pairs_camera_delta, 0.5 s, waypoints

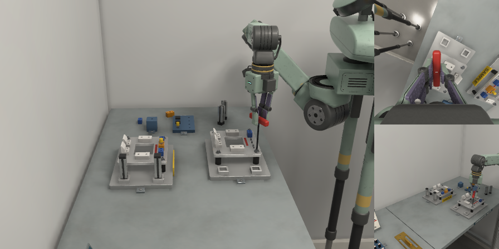R 218 -18 1280, 0 92 40, -89 19 -42, 14. Base. Camera 669, -1 -92 -40

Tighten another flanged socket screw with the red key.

position x=+0 y=-5 z=-2 rotation rx=+0.0 ry=-1.8 rz=-1.0 grip=-14 | base forward=+0 left=+0 turn_left=+0.0
